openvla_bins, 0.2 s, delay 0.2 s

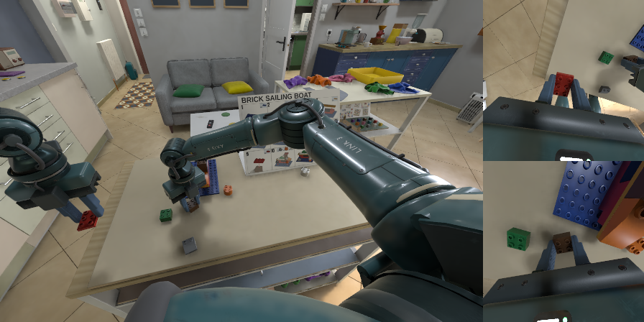R -163 140 567, 0 77 64, 73 -44 53, 30. L -344 117 389, 1 77 64, 94 -23 26, 30. Base. Head -23 40. Camera 504, 0 -76 -64

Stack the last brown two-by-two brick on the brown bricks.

128 104 108 127 143 140 0 128 128 128 128 128 128 0 128 128 128 128 128
